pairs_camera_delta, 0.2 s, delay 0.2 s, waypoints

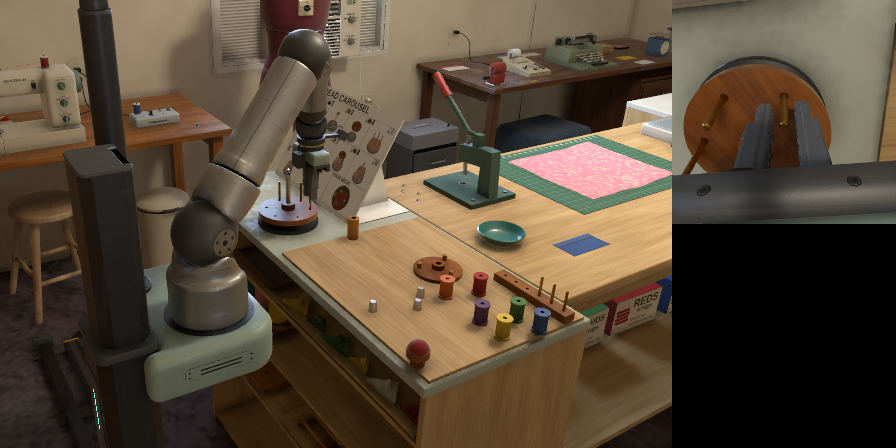R -65 -79 1759, -3 90 44, 52 38 -76, 17. Base. Camera 786, 3 -90 -44

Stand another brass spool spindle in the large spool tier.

position x=+1 y=-18 z=-9 rotation rx=+0.2 ry=+0.0 rz=+0.2 | base forward=+0 left=+0 turn_left=+0.0
